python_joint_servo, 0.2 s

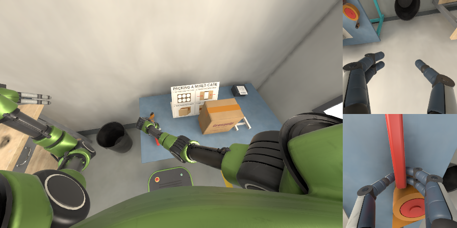R joints -42 26 49 -31 -95 -55, 482 67 36, 0 5 -100, -18 98 5, 16, tips 0 -16 144, 12 17 146, -12 17 146. L joints 39 35 129 -6 -111 -136, 511 519 560, 53 -6 -84, 22 97 6, 66, tips 0 42 146, 12 -41 147, -12 -41 147. Torso joints 683. Base. Camera 101 -8 958, 51 -9 -86, -17 -99 0
right.servo_j([-0.727, 0.454, 0.850, -0.549, -1.660, -0.968])
right.gripper.move(0.016)
right.move_thumb(0.000, -0.016, 0.144)
right.move_index(0.012, 0.017, 0.146)
right.move_middle(-0.012, 0.017, 0.146)
left.servo_j([0.688, 0.618, 2.245, -0.106, -1.942, -2.370])
left.gripper.move(0.066)
left.move_thumb(0.000, 0.042, 0.146)
left.move_index(0.012, -0.041, 0.147)
left.move_middle(-0.012, -0.041, 0.147)
torso.move(0.683)
base.move(0.000, 0.000, 0.000)

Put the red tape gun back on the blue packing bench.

right.servo_j([-0.749, 0.501, 0.757, -0.582, -1.674, -0.927])
right.gripper.move(0.001)
right.move_thumb(0.000, 0.005, 0.135)
right.move_index(0.012, -0.002, 0.139)
right.move_middle(-0.012, -0.002, 0.138)
left.servo_j([0.687, 0.618, 2.246, -0.107, -1.943, -2.369])
left.move_thumb(0.000, 0.043, 0.146)
left.move_index(0.012, -0.042, 0.147)
left.move_middle(-0.012, -0.041, 0.146)
